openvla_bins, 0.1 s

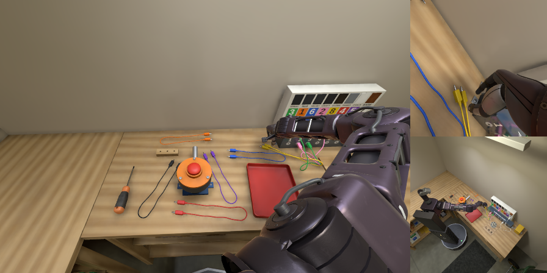R 303 19 780, 23 66 72, -10 -72 69, 13, tips 13 21 105, 13 57 105, 6 36 62, -8 33 55, -18 32 50. Base. Head -37 46. Camera 632, 0 -69 -72

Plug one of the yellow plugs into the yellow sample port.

135 129 132 128 133 136 40 128 128 128 128 128 128 128 128 128 128 128 128 128 128 128 128 128 128 128 128
